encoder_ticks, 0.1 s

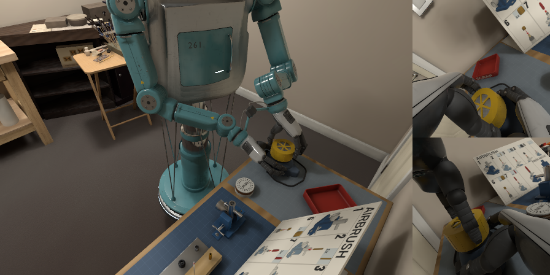R joints 18 -1 -60 71 -56 -28 149, 450 146 33, 33 85 -42, 93 -36 0, 84, tips 16 -2 125, 22 95 126, 6 99 125. L joints 28 19 -46 110 -6 -103 71, 452 149 88, 0 0 -100, -88 -48 0, 78, tips 14 1 124, 21 -93 125, 3 -93 126. Torso joints 384. Base. Camera 900 -332 656, -69 30 -66, 38 92 2
2258,2033,1369,2859,1414,1725,3748,84,16,-2,125,22,95,126,6,99,125,2363,2261,1529,3301,1982,881,2853,78,14,1,124,21,-93,125,3,-93,126,384,0,0,2048

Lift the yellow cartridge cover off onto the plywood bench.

2259,2030,1369,2847,1410,1727,3751,69,12,30,124,20,75,127,6,86,125,2361,2368,1528,3350,2124,1054,2674,87,15,4,124,21,-97,125,4,-98,125,384,0,0,2048
